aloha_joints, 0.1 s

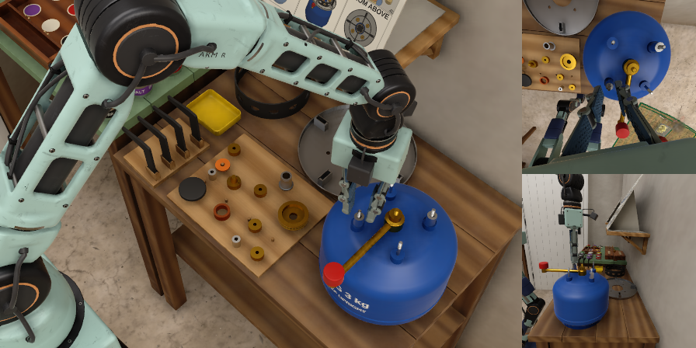R joints 14 33 -7 99 5 48 -45, 512 -166 243, 0 0 -100, 38 -93 0, 26. Torso joints 391. Camera -5 -518 1214, 38 43 -82, 73 -68 -2
[0.246, 0.576, -0.113, 1.723, 0.086, 0.843, -0.788, 0.19, 0.391]

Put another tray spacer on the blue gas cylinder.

[0.231, 0.523, -0.119, 1.730, 0.079, 0.890, -0.764, 0.19, 0.391]
